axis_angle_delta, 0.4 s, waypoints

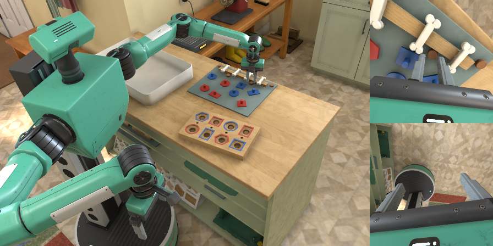R 523 -334 1133, 0 0 -100, 0 -100 0, 110. L 534 688 861, -2 -1 -100, 99 13 -3, 25. Base. Camera 850 -691 1882, -35 65 -68, 92 39 -10

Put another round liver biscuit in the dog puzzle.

right position: 0.0 0.0 0.0; rotation: 0.89 -0.32 -0.33 0.1
left position: 0.0 0.0 -1.6
base: 0.0 0.0 0.0
